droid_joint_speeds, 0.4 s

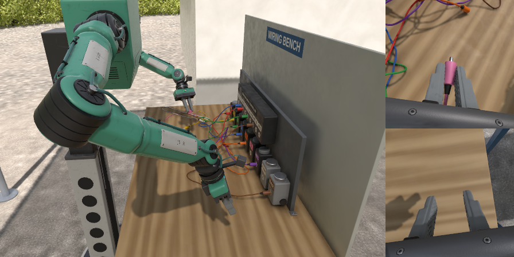R joints 18 81 -61 117 34 -41 59, 430 -453 174, 42 0 -91, 0 -100 0, 36. L joints -29 61 -7 117 89 -43 -64, 354 311 181, 24 -65 -72, -93 -36 1, 14. Torso joints 904. Base. Camera 280 -1105 755, 6 90 -44, 100 -7 -2

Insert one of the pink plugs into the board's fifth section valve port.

[0.00, 0.00, 0.00, 0.00, 0.00, 0.01, 0.00, 0.67, 0.26, -0.86, -0.20, 0.42, -1.87, -0.30, 1.81, 1.00, 0.000, 0.000, 0.000, 0.000]
